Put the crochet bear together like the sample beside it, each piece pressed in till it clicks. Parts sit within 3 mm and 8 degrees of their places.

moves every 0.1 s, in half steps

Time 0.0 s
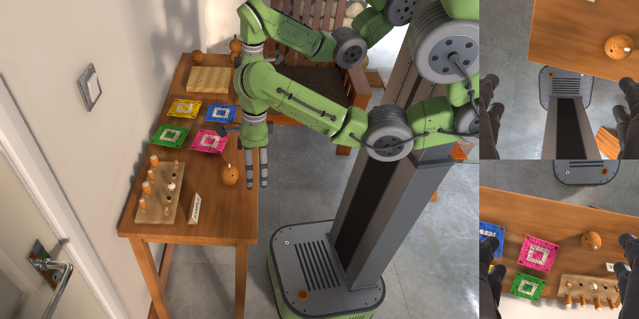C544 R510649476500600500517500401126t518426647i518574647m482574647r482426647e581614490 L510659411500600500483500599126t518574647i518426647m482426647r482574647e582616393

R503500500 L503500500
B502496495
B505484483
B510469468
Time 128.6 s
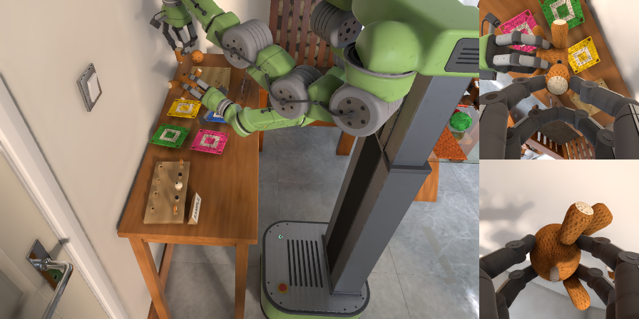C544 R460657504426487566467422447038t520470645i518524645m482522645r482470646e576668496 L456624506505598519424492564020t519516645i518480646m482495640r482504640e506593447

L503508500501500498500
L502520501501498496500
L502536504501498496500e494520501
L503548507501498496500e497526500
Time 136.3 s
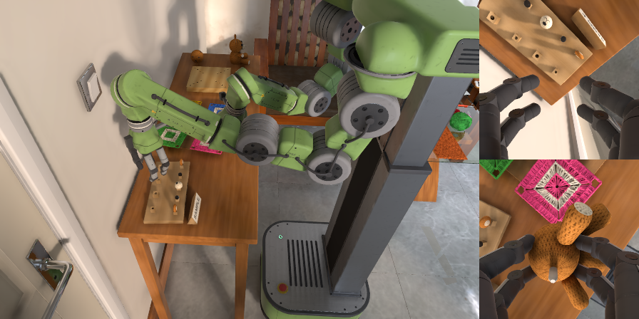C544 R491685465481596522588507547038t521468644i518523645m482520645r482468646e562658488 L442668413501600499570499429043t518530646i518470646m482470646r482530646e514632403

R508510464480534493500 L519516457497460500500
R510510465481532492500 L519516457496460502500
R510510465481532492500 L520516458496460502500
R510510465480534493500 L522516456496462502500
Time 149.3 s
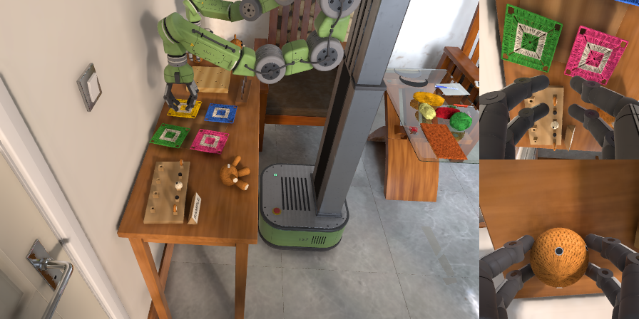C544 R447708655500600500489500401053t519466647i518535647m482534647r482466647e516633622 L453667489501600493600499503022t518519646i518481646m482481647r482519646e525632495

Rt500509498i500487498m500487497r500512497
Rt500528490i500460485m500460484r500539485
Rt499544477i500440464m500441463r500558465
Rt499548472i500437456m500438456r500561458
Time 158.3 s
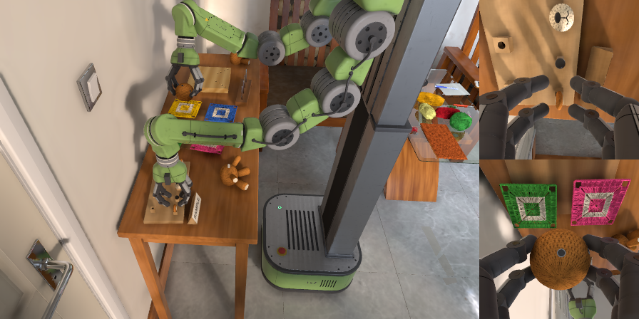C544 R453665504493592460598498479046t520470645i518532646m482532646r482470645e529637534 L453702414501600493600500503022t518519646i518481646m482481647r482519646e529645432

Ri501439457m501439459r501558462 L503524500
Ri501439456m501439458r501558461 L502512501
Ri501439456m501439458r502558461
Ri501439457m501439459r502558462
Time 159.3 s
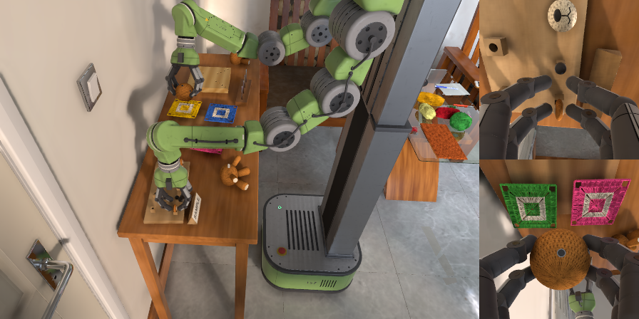C544 R453665504493592460598498479046t520470645i518532646m482532646r482470645e529637534 L453705414500600493600500503014t518514646i518485646m482485647r482516646e530646432

Ri502439457m502439459r502558462 Lt500499500i500502500m500501500r500498500
Ri502439456m502439458r502558461 Lt500489495i500516493m500517492r500484493
Ri502439456m502439458r502558461 Lt500499500i500502500m500501500r500499500
Ri502439457m502439459r502558462 Lt500493497i500509496m500512495r500490496
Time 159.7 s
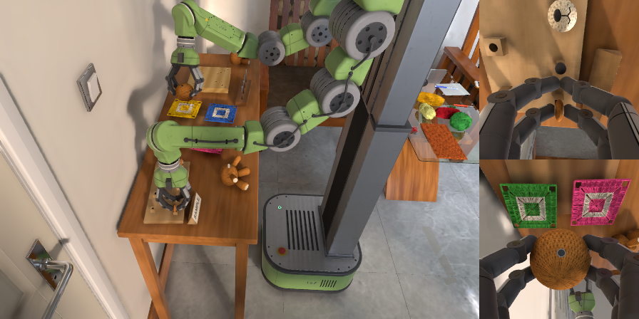C544 R453665504493592460598498479046t520470645i518532646m482532645r482470645e529637534 L453705414500600493600500503000t518507644i518493644m482489646r482512645e530646432

Ri502439456m502439459r502558461 L502494501t500492497i500511495m500517492r500484493
Ri502439457m502439459r502558462 L502486501t500503502i500496502m500499501r500499501
Ri502439456m502439458r502558461 L503472502500502500500
Ri502439456m502439458r502558461 L502454504501506498500
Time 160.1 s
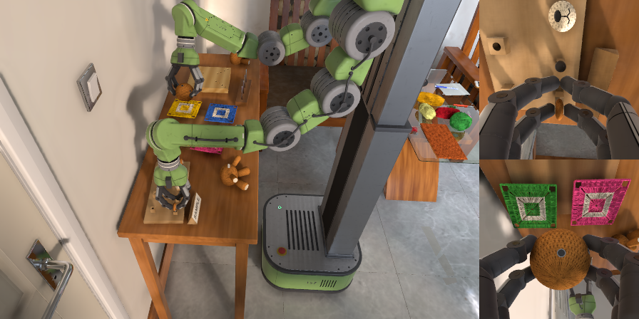C544 R453665504493592460598498479046t520470645i518532646m482532646r482470645e529637534 L453704414500600493600500503000t518508646i518493645m482489646r482512646e530645432

Ri502439456m502439459r502558461 L502442511501514498500
Ri502439456m502439459r502558461 L501438523503526500500
Ri502439457m502439459r502558462 L501448530504534498500
Ri502439456m502439458r502558461 L499460532504538498500
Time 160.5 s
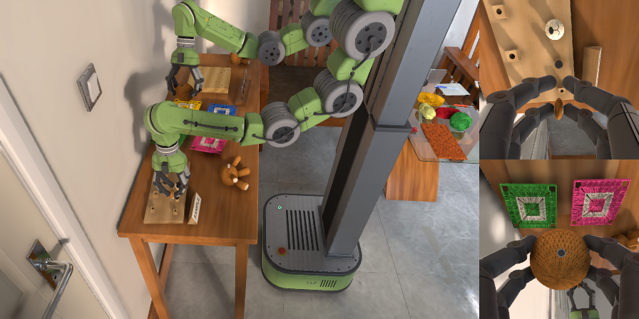C544 R453665504493592460598498479046t520470645i518532646m482532646r482470645e529637534 L453691417499600495599500486006t518511647i518489646m482488647r482512647e529642433

Ri502439456m502439458r502558461 L501474533504538498500r500498500
Ri502439456m502439459r502558461 L499478532504538498500
Ri502439456m502439459r502558461 L501478530505538496500m500501499
Ri502439456m502439459r502558462 L501480530505538496500m500502499r500498499
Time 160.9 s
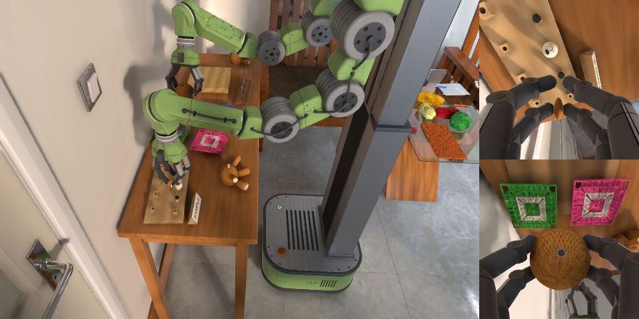C544 R453665504493592460598498479046t520470645i518532646m482532646r482470645e529637534 L453686424500600498591499460006t518511647i518489646m482487647r482512647e528639434

Ri502439456m502439459r502558462 L501480533506538499500
Ri502439456m502439459r502558462 L501480533506538499500
Ri502439456m502439459r502558462 L499478532504538498500
Ri502439456m502439459r502558462 L499478532504538498500
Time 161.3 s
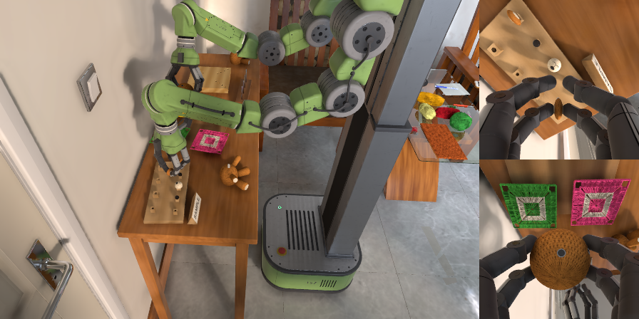C544 R453665504493592460598498479046t520470645i518532646m482532646r482470645e529637534 L453682431501600501577500436006t518511647i518489646m482488647r482511647e527636436

Ri502439456m502439459r502558462 L499478532506538499500m500503499
Ri502439456m502439459r502558462 L501480530506540499500
Ri502439456m502439459r502558462 L499480532504540501500r500498499
Ri502439456m502439459r502558462 L501480533504538501500
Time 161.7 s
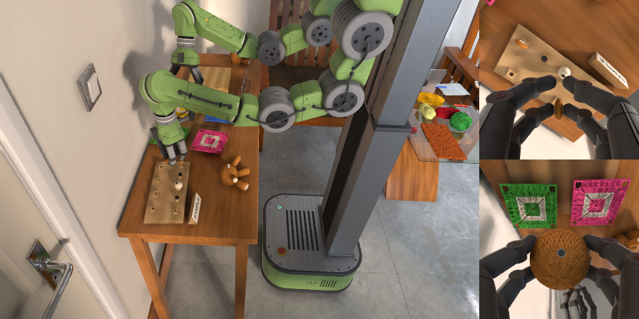C544 R453665504493592460598498479046t520470645i518532646m482532646r482470645e529637534 L452678437502600504556502417006t518511647i518489646m482488647r482512647e526633437

Ri502439456m502439459r502558462 L501478533504538501500m500503499
Ri502439456m502439459r502558462 L502478531504538501500
Ri502439456m502439459r502558462 L501478530506538502500r500498499
Ri502439456m502439459r502558462 L501480530506538502500
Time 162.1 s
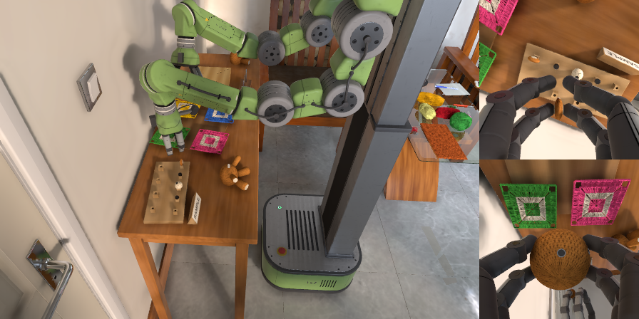C544 R453665504493592460598498479046t520470645i518532646m482532646r482470645e529637534 L452674444503600506531505405006t518511647i518489646m482488647r482512647e525630439

Ri502439456m502439459r502558462 L499480532506538502500m500503499
Ri502439456m502439459r502558462 L499478532506538502500
Ri502439456m502439459r502558462 L501478530506538502500e493476507
Ri502439456m502439459r502558462e500496500 L501478530505538504500m500504499e494476508
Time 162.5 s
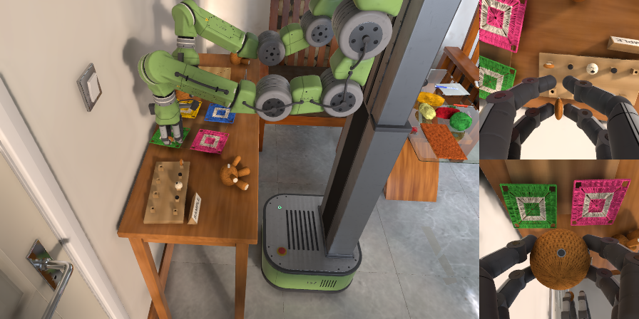C544 R453665504493592460598498479046t520470645i518532646m482532646r482470645e529637534 L452670450504599510504510401006t518511647i518489646m482488647r482512647e524626441

Ri502439456m502439459r503558462 L501480530506538505500
Ri502439456m502439459r503558462 L502482531508538503500
Ri502439456m502439459r503558462 L499478532508538503500
Ri502439456m502439459r503558462 L499478532505538504500m500503498
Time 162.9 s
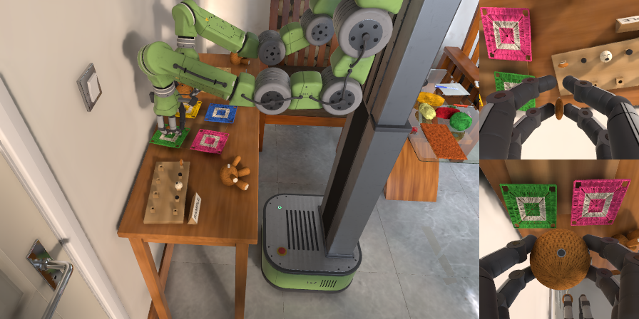C544 R453665504493592460598498479046t520470645i518532646m482532646r482470645e529637534 L451666457505599513476514404006t518511647i518489646m482489647r482512647e523622443

Ri502439456m502439459r503558462 L501480530505538504500
Ri502439456m503439459r503558462 L502478531506538505500r500497498
Ri502439456m503439459r503558462 L501478533506538505500
Ri502439456m503439459r503558462 L499478532506538505500
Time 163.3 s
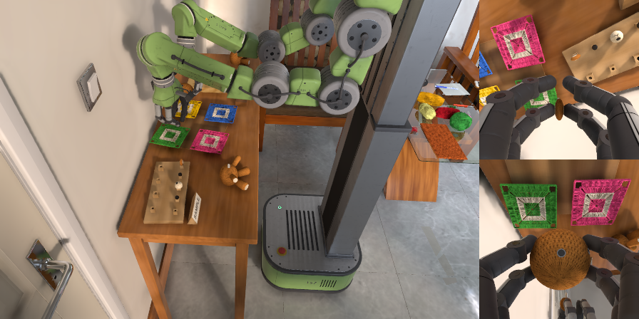C544 R453665504493592460598498479046t520470645i518532646m482532646r482470645e529637534 L451662464506599515450516415006t518511647i518489646m482489646r482512646e522618445

Ri502439456m503439459r503558462 L501480530506538505500r500496499
Ri502439456m503439459r503558462 L501480530506538505500m500503499
Rt498545475i502439456m503439459r503558462 L501480530506538505500
Ri502439456m503439459r503558462 L501478530508536506500
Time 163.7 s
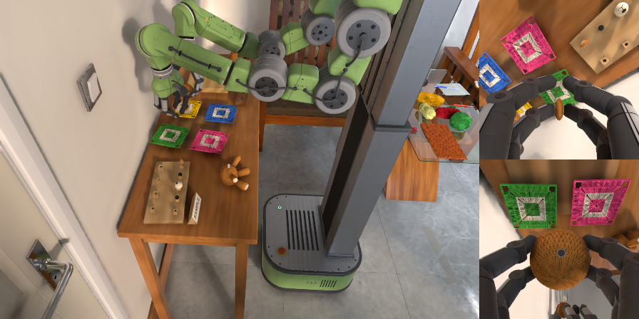C544 R453665504493592460598498479046t519470645i518532646m482532646r482470645e529637534 L451658470508598518428518433006t518511647i518489646m482489646r482512646e520615447

Ri503439456m503439459r503558462 L501478533507536507500m500503500
Ri503439456m503439459r503558462 L502480531507538507500
Ri503439456m503439459r503558462 L501480530507538507500
Ri503439456m503439459r503558462 L501478530509536509500m500503499
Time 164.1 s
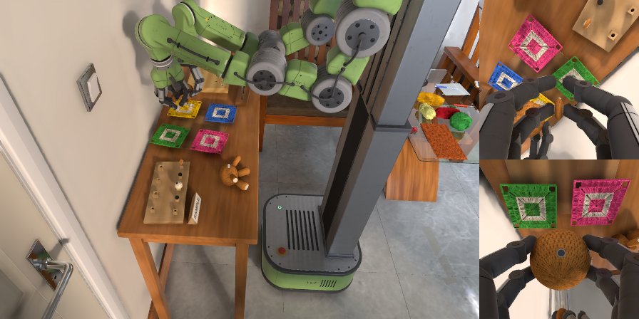C544 R453665504493592460598498479046t519470645i518532646m482532646r482470645e529637534 L451654477508597521412517455006t518511647i518489646m482488647r482512646e519611449

Ri503439456m503439459r503558462 L501480530509536509500r500496500
Ri503439456m503439459r503558462 L501478530509538509500
Ri503439456m503439459r503558462 L501478530507538507500
Ri503439456m503439459r503558462 L501480530507536507500
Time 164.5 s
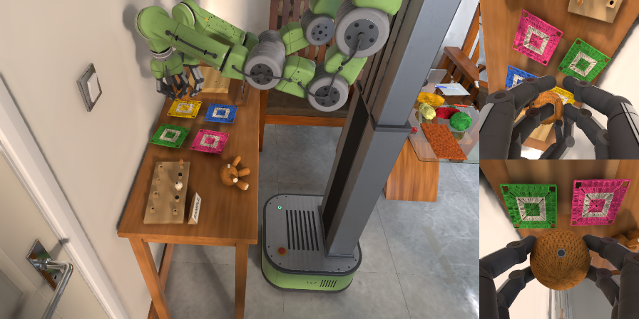C544 R453665504493592460598498479046t519470645i518532646m482532646r482470645e529637534 L450650483509597524403514481006t518511647i518489646m482488647r482511647e518608451

Ri503439456m503439459r503558462 L501480530510536507500
Ri503439456m503439459r503558462 L501480530510538507500m500503498r500497498
Ri503439456m503439460r503558462 L502482531507538507500
Ri503439456m503439460r503558462 L501484533507536507500m500504498
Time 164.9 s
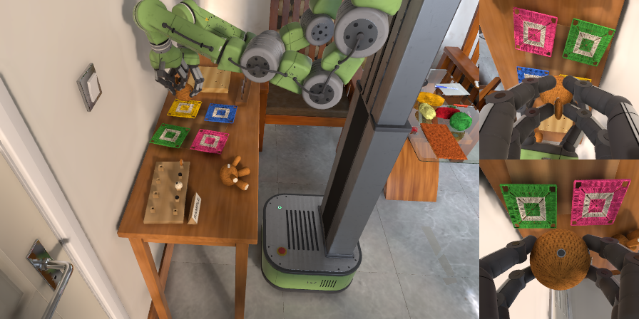C544 R453665504493592460598498479046t519470645i518532646m482532646r482470645e529637534 L450646490511596527401509509006t518511647i518489646m482488647r482511647e516604453

Ri503439456m503439459r503558462 L502494531507532507500
Ri503439456m503439459r503558462 L503512527505524506500
Ri503439456m503439459r503558462 L506524519504516505500
Ri503439456m503439460r503558462 L506524512m500504499
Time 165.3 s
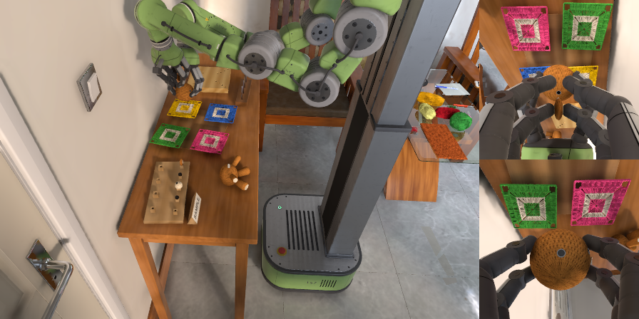C544 R453665504493592460598498479046t519470645i518532646m482532646r482470645e529637534 L450648496513595528404504527006t518511647i518489646m482488646r482511647e515605456

Ri503439456m503439460r503558462 L505516504502502501500
Ri503439456m503439459r503558462
Ri503439456m503439459r503558462
Ri503439455m503439459r503558462 L503500500
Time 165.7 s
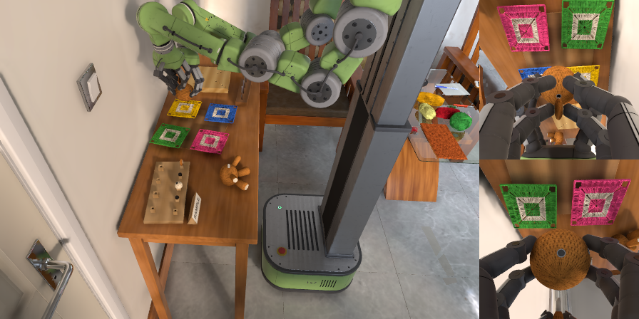C544 R453665504493592460598498479046t519470645i518532646m482532646r482470645e529637534 L450650496512595529404504528006t518511647i518489646m482488647r482511647e515606456

Ri503439456m503439460r503558462
Ri503439456m503439459r503558462
Ri503439456m503439459r503558462 L503502502497498498500
Ri503439456m503439459r503558462 L505508504
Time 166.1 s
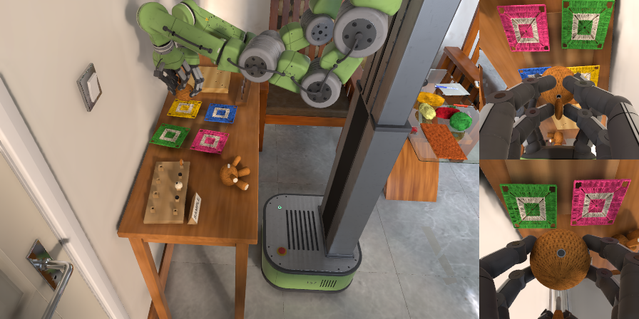C544 R453665504493592460598498479046t519470645i518532645m482532646r482470645e529637534 L451651496513595528404505528006t518511647i518489646m482488647r482511647e515606456

Ri503439456m503439459r503558462 L505514504498498499500
Ri503439456m503439459r503558462 L505514504m500504499
Ri503439455m503439459r503558462 L503510502
Ri503439455m503439459r503558462 L504506501
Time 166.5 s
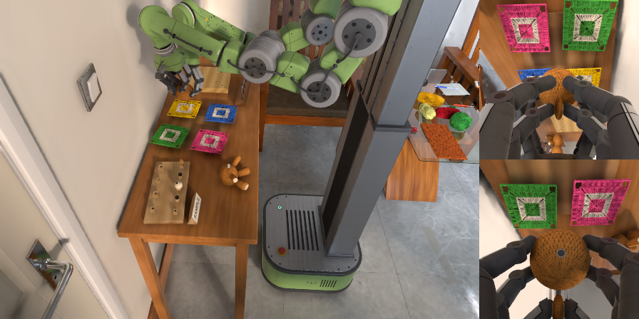C544 R453665504493592460598498479046t519470645i518532645m482532646r482470645e529637534 L451653497513595528404505527006t518511647i518489646m482489647r482511647e515608456

Ri503439455m503439459r503558462
Ri503440456m503439459r503558462 L503500500
Ri503440456m503439459r503558462
Ri503440455m503439459r503558462
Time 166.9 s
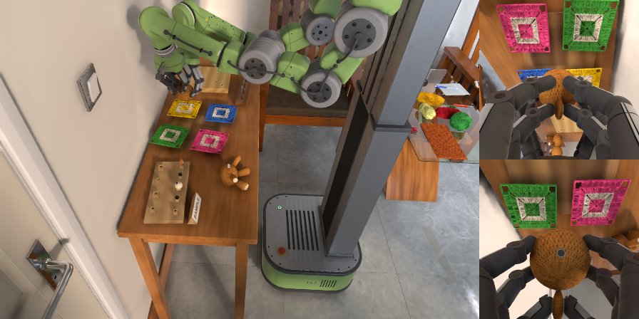C544 R453665504493592460598498479046t519470645i518532645m482532646r482470645e529637534 L451654497513595528404505527006t518511647i518489646m482489647r482512647e515608456

Ri503440455m503439459r503558462 Lt500506500i500495501m500498499r500502499
Ri503440455m503439459r503558462 Lt500508500i500492501m500494499r500506499
Ri503440456m503439459r503558462 Li500493500m500493499r500507499
Ri503440456m503439459r503558462 Lm500494500r500506500
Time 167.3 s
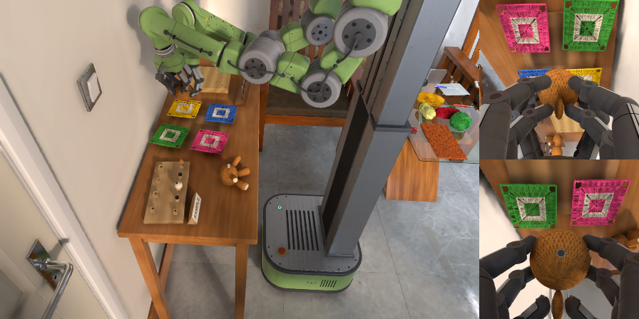C544 R453665504493592460598498479046t519470645i518532645m482532646r482470645e529637534 L451654497513595528404505527019t518518647i518483647m482484646r482516646e515608456

Ri503440456m503439459r503558462 Lr500503501
Ri503440456m503439459r503558462 Lm500498501
Ri503440456m503439459r503558462 L503496500
Ri503440455m503439459r503558462 L502492497
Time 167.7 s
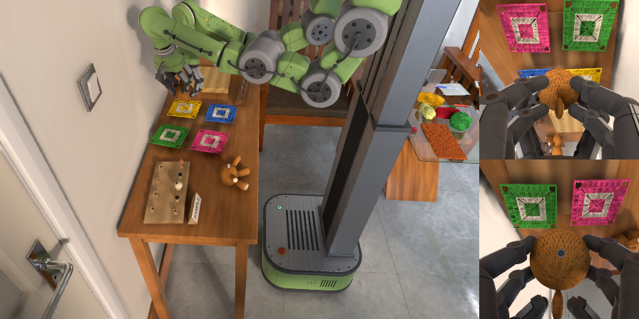C544 R453665504493592460598498479046t519470645i518532645m482532646r482470645e529637534 L451654497513595528404505527022t518519647i518481646m482480647r482519647e515608456

Ri503440455m503439459r503558462 L502484494
Ri503440455m503439459r503558462 L499474492501500498500
Ri503440456m503439459r503558462 L499472492
Ri503440456m503439459r503558462 L499478494
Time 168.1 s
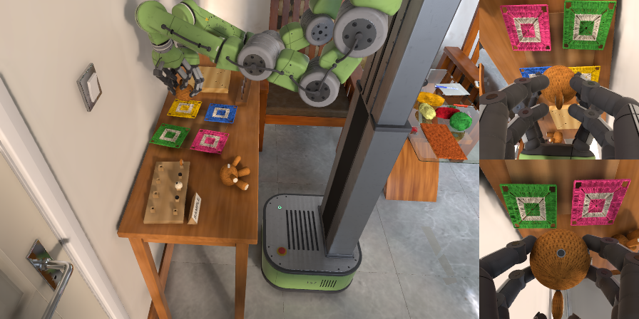C544 R453665504493592460598498479046t519470645i518532645m482532646r482470645e529637534 L450649496514595528404506527022t518519647i518481646m482480647r482519647e514605456

Ri503440455m503439459r503558462 L501488496
Ri503440455m503439459r503558462
Ri503440455m503439459r503558462
Ri503440456m503439459r503558462
Ri503440456m503439459r503558462
Ri503440455m503439459r503558462 Lt500494500i500504500m500505500r500495500
Ri503440455m503439459r503558462 L503498500502500501500
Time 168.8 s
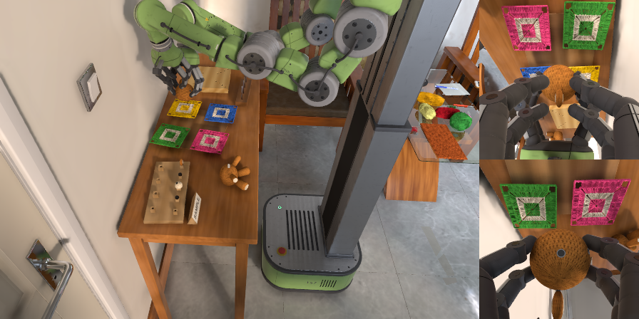C544 R453665504493592460598498479046t519470645i518532645m482532646r482470645e529637534 L450648496514595528404506527020t518518647i518482646m482481647r482518647e514604456

Ri503440455m503439459r503558462 L504500501t500494500i500504500m500505500r500495500
Ri503440455m503439459r503558462 Lt500494500i500505500m500505500r500495500
Ri503440455m503439459r503558462 Lt500494500m500505500r500495500
Ri503440455m503439459r503558462 Lt500494500i500505500m500505500r500495500
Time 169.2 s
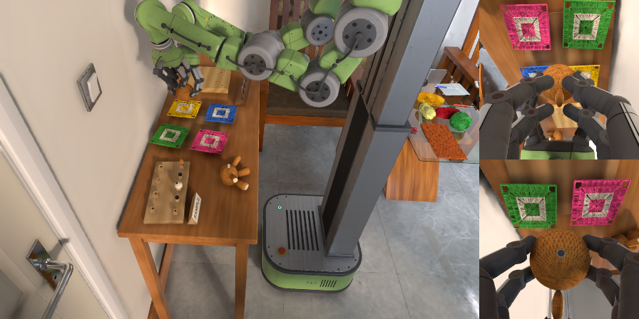C544 R453665504493592460598498479046t519470645i518532645m482532646r482470645e529637534 L450648496513595529404505527006t518509647i518487646m482488647r482512647e515605456

Ri503440455m503439459r503558462 L503502500t500495500i500505500m500506500r500495500
Ri503440455m503439459r503558462 L503506500i500505500m500506500r500495500
Ri503440455m503439459r503558462 L504510501i500505500m500506500r500495500
R501494498i503440455m503439459r503558462 L506514502t500498499i500501499m500502499r500499499
